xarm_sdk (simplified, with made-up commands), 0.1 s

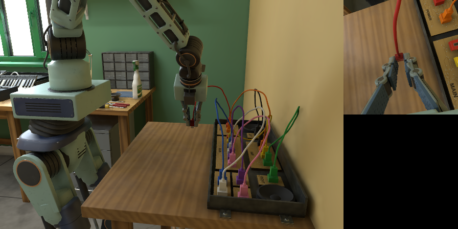R 425 63 86, -2 53 -85, 100 0 -3, 15. Base. Camera 517 -849 384, -17 94 -29, 98 17 -1
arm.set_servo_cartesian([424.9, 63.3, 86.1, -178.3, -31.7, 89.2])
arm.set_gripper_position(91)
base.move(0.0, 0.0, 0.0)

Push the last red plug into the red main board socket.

arm.set_servo_cartesian([469.0, 66.6, 85.2, -180.1, -34.2, 90.2])
arm.set_gripper_position(0)
base.move(0.0, -0.2, 0.0)
